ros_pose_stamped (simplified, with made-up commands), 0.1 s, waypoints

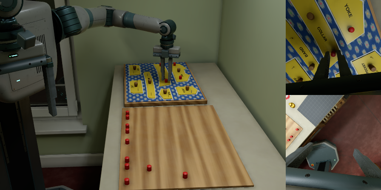R 433 -302 331, 0 0 -100, -38 -93 0, 128. L 297 685 50, 0 0 -100, 97 23 0, 22. Base. Camera 982 -707 677, -46 78 -42, 86 50 -2
right_pose: {position: {x: 0.4327, y: -0.3017, z: 0.3307}, orientation: {x: 0.981, y: -0.193, z: 0.001, w: 0.001}}
right_gripper: {position: 0.1280}
left_pose: {position: {x: 0.2974, y: 0.6853, z: 0.0502}, orientation: {x: -0.620, y: -0.785, z: 0.001, w: 0.001}}
left_gripper: {position: 0.0221}
base: {forward: 0.0000, left: 0.0000, turn_left: 0.000}

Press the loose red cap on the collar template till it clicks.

right_pose: {position: {x: 0.4324, y: -0.3024, z: 0.3307}, orientation: {x: 0.982, y: -0.188, z: -0.002, w: 0.003}}
left_pose: {position: {x: 0.2976, y: 0.6850, z: 0.0581}, orientation: {x: -0.620, y: -0.785, z: 0.002, w: 0.002}}
base: {forward: 0.0000, left: 0.0000, turn_left: 0.001}
